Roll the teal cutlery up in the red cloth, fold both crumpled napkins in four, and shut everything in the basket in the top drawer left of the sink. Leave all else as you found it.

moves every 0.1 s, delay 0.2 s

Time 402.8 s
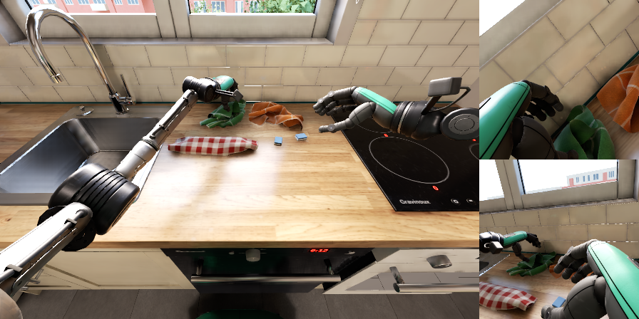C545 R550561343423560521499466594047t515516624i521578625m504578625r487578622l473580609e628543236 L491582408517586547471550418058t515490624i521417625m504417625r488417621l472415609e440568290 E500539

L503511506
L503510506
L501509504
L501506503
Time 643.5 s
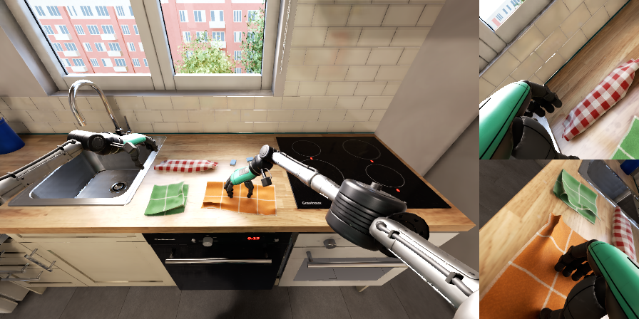C540 R500645365500600500400500505054t515512625i521581625m505581625r488582621l472584609e553570295 L413607381506597523477524406072t515497625i521410625m504409626r487409622l472407608e386563264 E500539

Rm499501501
hold
Rm499502501
Ri500499500
hold
Ri499500500
Ri500501500
Rt501500500m500503501
hold
Rt501505500i500495500m500495500r500495500l500496500
R502504500
Ri500495500r500495500l500496500
R502504499499500500500t500505500i500495500m500495500r500496500l500496500
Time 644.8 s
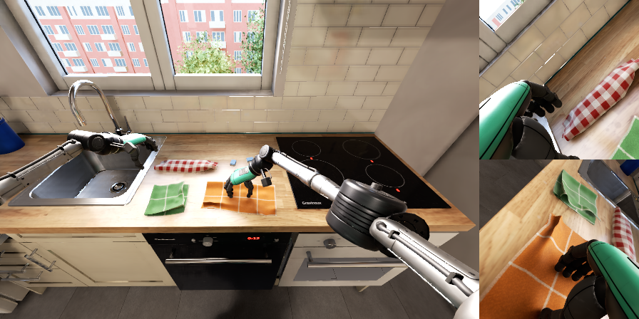C540 R500645365500600500400500505052t515513625i521581625m504580625r488581621l472583609e554570295 L413607381506597523477524406072t515497625i521410625m504409626r487409622l472407608e386563264 E500539

R501503499i500495500m500495500r500496500l500496500
Ri500495500m500495500r500496500l500496500
R500504500500500500500t500505500i500495500m500495500r500496500l500496500
Rt500505500i500495500m500495500r500496500l500496500
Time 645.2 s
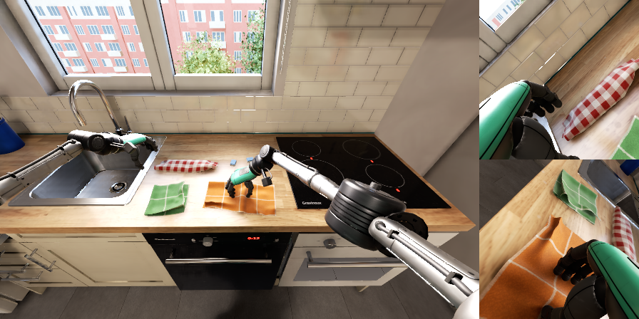C540 R500645365500600500400500505043t515516625i521574625m504574625r488575621l472577609e553570295 L413607381506597523477524406072t515497625i521410625m504409626r487409622l472407608e386563264 E500539

Rt500506500i500495500m500495500r500496500l500496500
R501503499t500506500i500495500m500495500r500496500l500495500
Rt500507500i500495500m500495500r500496500l500495500
Rt500507500i500495500m500495500r500496500l500495500
